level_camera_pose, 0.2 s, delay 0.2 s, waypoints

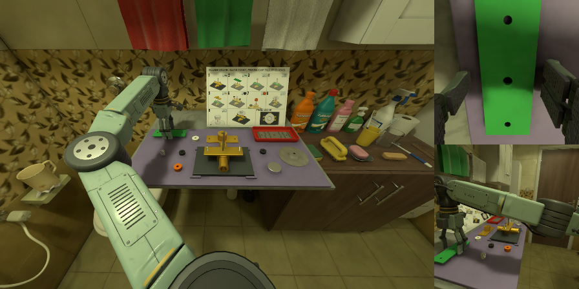R -229 403 577, 0 100 0, -2 0 -100, 76. Base. Camera 439, 0 65 76, 100 0 0
R443601394500600500498500400076 B500500500

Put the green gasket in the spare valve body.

R443600394500600500499500400039
